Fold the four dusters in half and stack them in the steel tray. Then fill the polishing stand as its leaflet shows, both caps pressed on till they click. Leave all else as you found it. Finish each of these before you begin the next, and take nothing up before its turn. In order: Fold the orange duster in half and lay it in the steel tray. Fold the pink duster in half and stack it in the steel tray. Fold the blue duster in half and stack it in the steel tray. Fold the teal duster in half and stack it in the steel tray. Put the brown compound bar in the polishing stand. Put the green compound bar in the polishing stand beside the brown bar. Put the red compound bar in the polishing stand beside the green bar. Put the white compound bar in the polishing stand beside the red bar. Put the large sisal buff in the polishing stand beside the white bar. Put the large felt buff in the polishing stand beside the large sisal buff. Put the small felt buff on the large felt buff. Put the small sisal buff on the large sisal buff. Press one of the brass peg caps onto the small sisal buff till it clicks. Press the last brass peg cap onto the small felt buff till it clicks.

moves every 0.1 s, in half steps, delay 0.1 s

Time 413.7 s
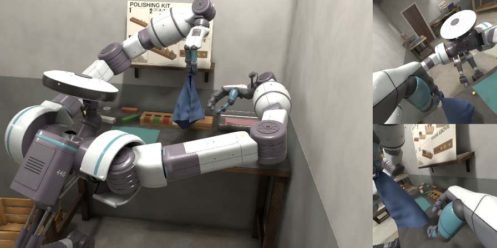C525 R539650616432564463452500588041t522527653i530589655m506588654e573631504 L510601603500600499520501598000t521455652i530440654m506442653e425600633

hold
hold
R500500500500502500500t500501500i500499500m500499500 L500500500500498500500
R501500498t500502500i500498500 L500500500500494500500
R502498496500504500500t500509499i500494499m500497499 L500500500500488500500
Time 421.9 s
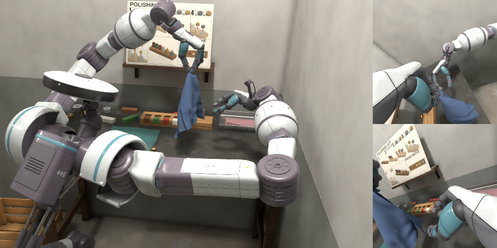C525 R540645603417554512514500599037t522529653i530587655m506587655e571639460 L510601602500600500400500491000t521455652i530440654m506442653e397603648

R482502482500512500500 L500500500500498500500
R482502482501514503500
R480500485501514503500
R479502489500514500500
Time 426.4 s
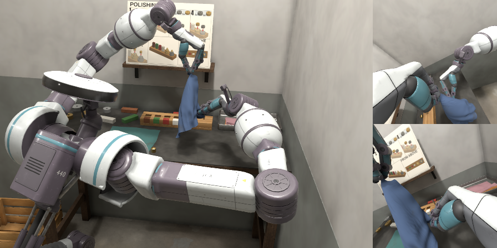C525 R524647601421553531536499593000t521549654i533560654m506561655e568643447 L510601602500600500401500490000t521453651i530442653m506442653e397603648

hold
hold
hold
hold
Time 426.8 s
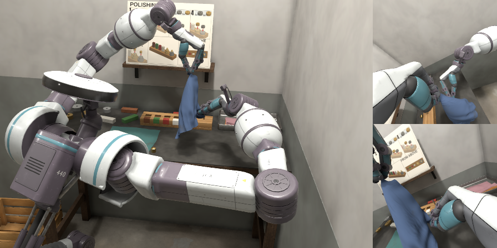C525 R524647601421553531536499593000t521549654i533560654m506561655e568643447 L510601602500600500401500490000t521453651i530442653m506442653e397603648

hold
hold
hold
hold
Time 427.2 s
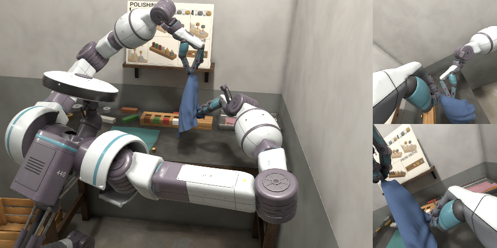C525 R524647601421553531536499593000t521549654i533560654m506561655e568643447 L510601602500600500401500490000t521453651i530442653m506442653e397603648

hold
hold
hold
hold
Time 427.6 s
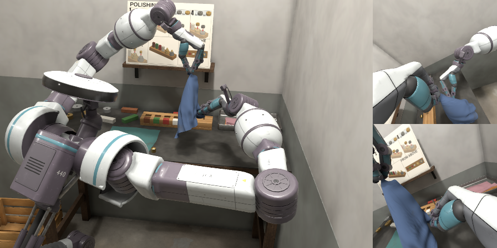C525 R524647601421553531536499593000t521549654i533560654m506561655e568643447 L510601602500600500401500490000t521453651i530442653m506442653e397603648

hold
hold
hold
hold
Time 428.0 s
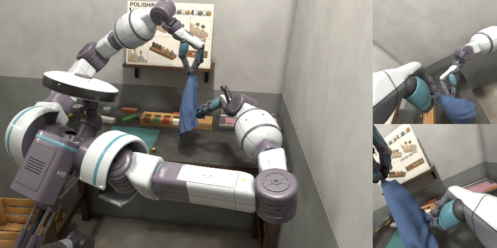C525 R524647601421553531536499593000t521549654i533560654m506561655e568643447 L510601602500600500401500490000t521453651i530442653m506442653e397603648

hold
hold
hold
hold
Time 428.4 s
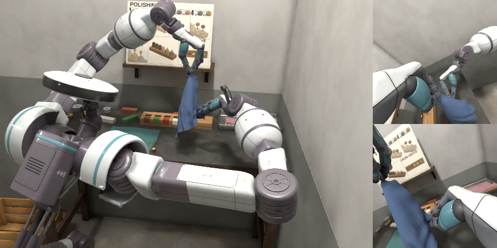C525 R524647601421553531536499593000t521549654i533560654m506561655e568643447 L510601602500600500401500490000t521453651i530442653m506442653e397603648

hold
hold
hold
hold
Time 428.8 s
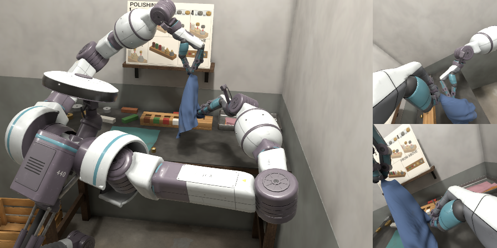C525 R524647601421553531536499593000t521549654i533560654m506561655e568643447 L510601602500600500401500490000t521453651i530442653m506442653e397603648

hold
hold
hold
hold
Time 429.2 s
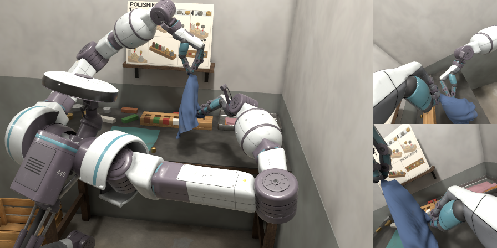C525 R524647601421553531536499593000t521549654i533560654m506561655e568643447 L510601602500600500401500490000t521453651i530442653m506442653e397603648

hold
hold
hold
hold
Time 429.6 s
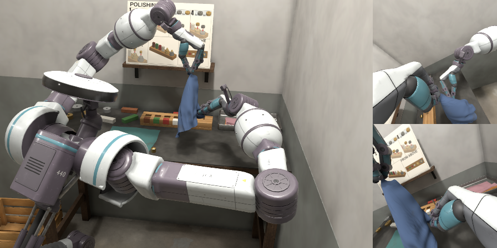C525 R524647601421553531536499593000t521549654i533560654m506561655e568643447 L510601602500600500401500490000t521453651i530442653m506442653e397603648

hold
hold
hold
hold
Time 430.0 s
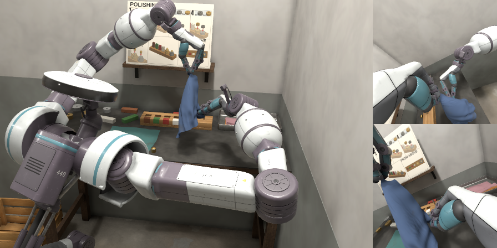C525 R524647601421553531536499593000t521549654i533560654m506561655e568643447 L510601602500600500401500490000t521453651i530442653m506442653e397603648

hold
hold
hold
hold
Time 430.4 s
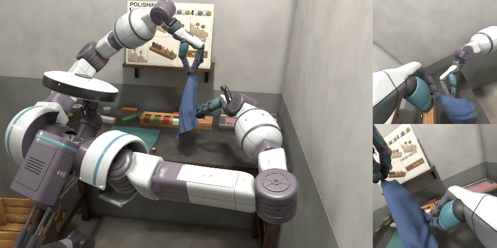C525 R524647601421553531536499593000t521549654i533560654m506561655e568643447 L510601602500600500401500490000t521453651i530442653m506442653e397603648

hold
R504498500 L500500500500498500500
R509494500499500497500 L499500502498496499500
R515492501497498496500 L496500503498492499500
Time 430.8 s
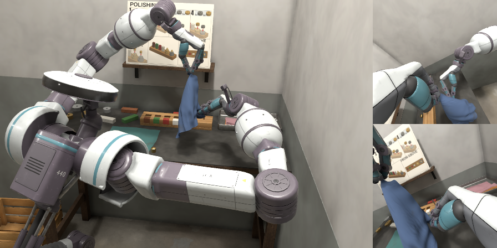C525 R524647601421553531536500593000t521549654i533560654m506561655e568643447 L510601602500600500401500489000t521453651i530442653m506442653e397603648

R520488501498498495500 L495500504498488499500
R524486501498496495500 L498502504496484500500
R526484502498496495500 L498502504496482500500
R526484502498496495500 L497502505496482498500
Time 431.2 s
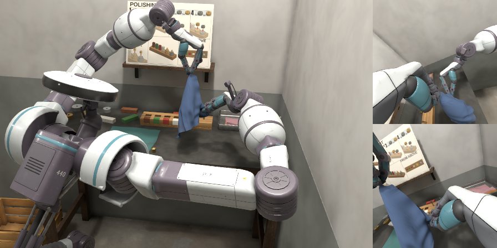C525 R529644601422556529534500594000t521549654i534560654m506561655e568641449 L510601603501600498402500479000t521453651i530442653m506442653e395602648

R526482502498496495500 L497502505496482498500
R526482502496496494500 L497504505496482498500
R526482502496496494500 L498504504496484498500
R524482501498498495500 L500504504497484501500
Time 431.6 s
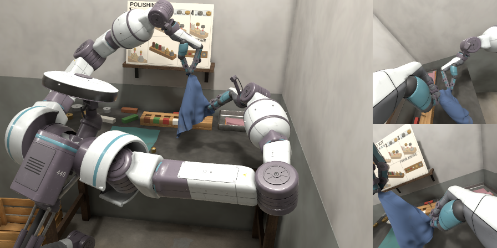C525 R535640601424560525532500595000t521549654i534560654m506561655e569639451 L509602604503600495406501466000t521453651i530442653m506442653e394601648

R523480503499498493500i495487494 L500506504497482501500
R526480502497496492500 L500506504496482498500
R524480501496496494500 L499506506496482498500e503508504
R523480503497496492500i499485494e504492518 L500506504496484498500e511516505
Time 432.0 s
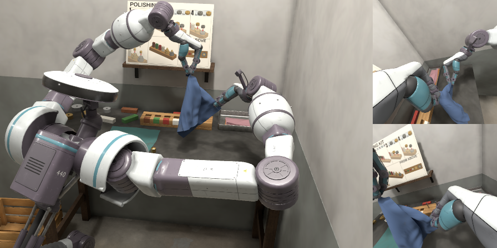C525 R540637601427564523529500596000t519550654i529562655m506561655e569636454 L509603605504600493411500454000t521453651i530442653m506443653e393600648

R523480503498496490500 L503508504496484498500
R523480503497498489500 L503508504496484495500
R521476502497498487500 L500506504496482495500
R517476502497496487500 L500506504497482496500
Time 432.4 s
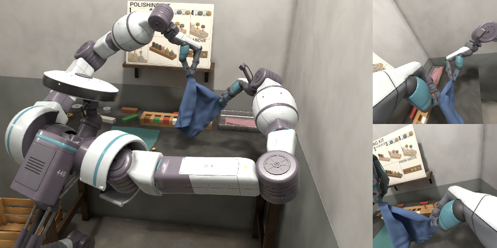C525 R546632602431569520527500596000t520550654i530561654m506561655e570634457 L510604606508599490417501444000t521453651i530442653m506443653e394602648

R520476501497498489500 L503508504497484496500
R521478502497498489500 L504512505497484496500
R523478503497498487500 L504512505496484495500
R521476504497496487500 L505512503496482495500
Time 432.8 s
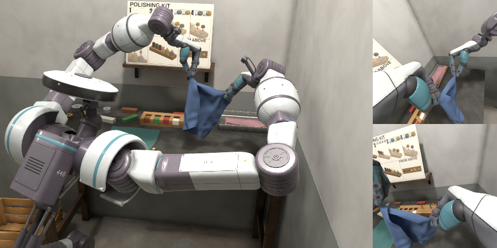C525 R550628602437575517525500597000t520550654i530561655m506561655e570630461 L510606607512599489425501433000t521453651i530442653m506443653e394602648

R519474503497496489500 L504512505496482495500
R519476503497498489500t504523491 L507512504497484496500
R520476501497498487500 L507514504497484496500
R520474501499498488500 L508514502497484496500
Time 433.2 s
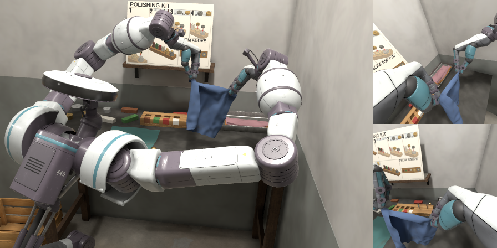C525 R555623603443581514523500597000t520550654i530561655m506561655e570625465 L512609608516598487434501424000t521453651i530442653m506443653e394602649

R517474502498496490500 L507514504495484497500
R516478504497496489500 L507512504495484497500
R514480503497498492500 L507512504497486496500
R511484501499498493500 L505510503499490497500
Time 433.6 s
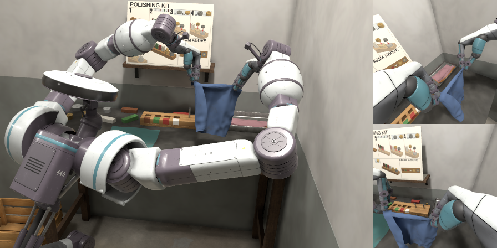C525 R559618603449585511521500598000t520550654i530561654m506561655e570621468 L514612608520597486444500417000t521453651i530442653m506443653e395603648

R509488500498500495500 L502506501498494499500
L500502500500496500500
hold
hold
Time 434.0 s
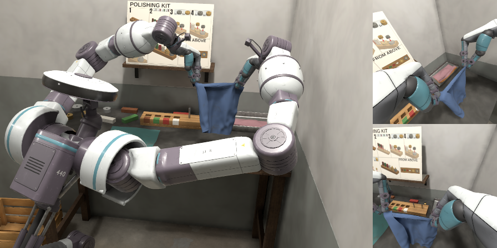C525 R560616603451587510521500598000t520550654i530561655m506561655e570619470 L514613608522597487448500415000t521453651i530442653m506443653e396603648

hold
hold
hold
hold
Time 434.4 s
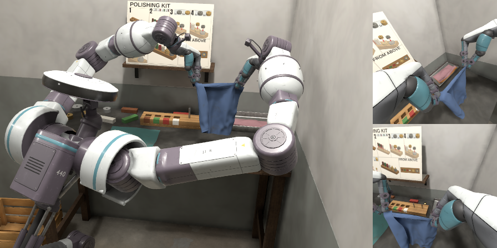C525 R560616603451587510521500598000t520550654i530561655m506561655e570619470 L514613608522597487448500415000t521453651i530442653m506443653e396603648

hold
hold
hold
hold
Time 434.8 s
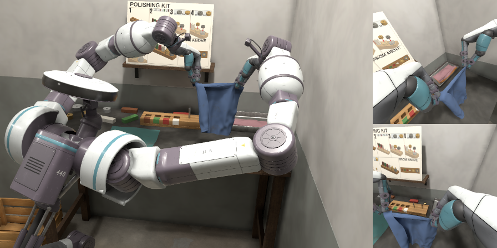C525 R560616603451587510521500598000t520550654i530561655m506561655e570619470 L514613608522597487448500415000t521453651i530442653m506443653e396603648

hold
hold
hold
R500496500501498498500 L502506501498498499500
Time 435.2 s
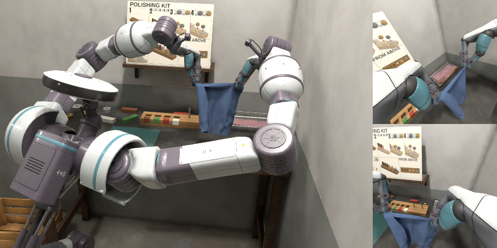C525 R560616603451587510521500598000t520550654i530561655m506561655e570619470 L514613608522597487448500415000t521453651i530442653m506443653e396603648

R499490502 L504510502497496496500
R499484506500498496500 L504516505496494494500
R498480508499498493500 L506520505496492491500
R495476509497496492500 L507524508495490488500
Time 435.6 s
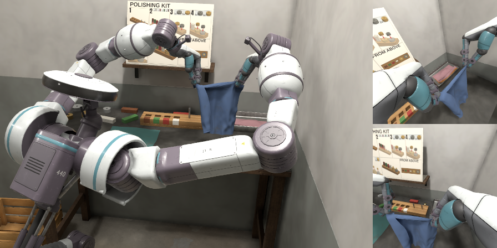C525 R560613604453588510519500598000t520550654i530561654m506561655e569618471 L516615609526596486451500413000t521453651i530442653m506443653e396605649

R496474507497496492500 L510526507496488487500
R495474509498496490500e496482521 L513528505496488487500
R496474507500496491500e498486521 L514528503494488486500
R496476507500496491500 L514526503494488486500
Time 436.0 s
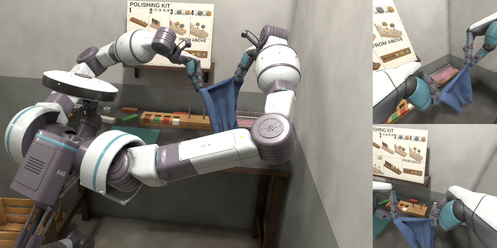C525 R559608605459591507517500599000t520550654i530561655m506561655e569613475 L518621610536592485458501409000t521453651i530442653m506443653e395610651

R495478506498496490500 L515526506494488486500
R495480504498496490500 L514524503496488487500
R495482504499496493500 L514524503495488488500
R496484503499496493500 L518524500493488487500e508514502
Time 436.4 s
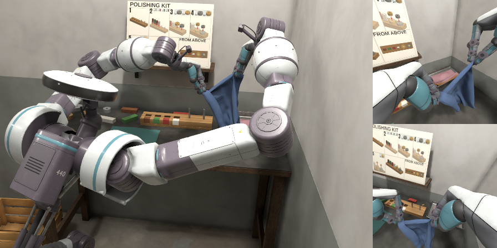C525 R559603607465593505514499599000t520550654i530561655m506561655e568610479 L522626611547587485467501406000t521453651i530442653m506443653e395615653

R496486503498496490500 L518522500494488486500
R496486503498498490500 L517520498496488487500
R495488502499498493500 L517522498497490487500
R496488500500498496500 L520520497498492486500
